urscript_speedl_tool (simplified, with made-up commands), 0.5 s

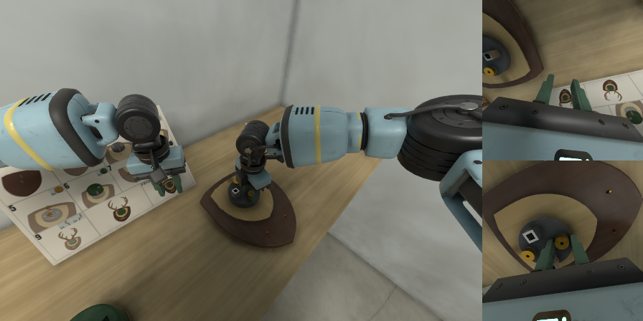R 31 440 332, 1 100 0, 52 0 -86, 32. L -187 363 289, 0 100 0, -97 1 -24, 34. Base. Head 0 42. Camera 1366, 0 67 74, 100 0 0

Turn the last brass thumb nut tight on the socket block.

right: speedl(in_tool([0.004, 0.008, 0.000, 0.01, 0.00, -2.15]), a=5)
right: rq_move(181)
left: speedl(in_tool([0.000, 0.000, 0.000, 0.00, 0.00, 0.00]), a=5)
left: rq_move(177)
set_base([0.000, 0.000, 0.000])
set_head([0.00, 0.00])
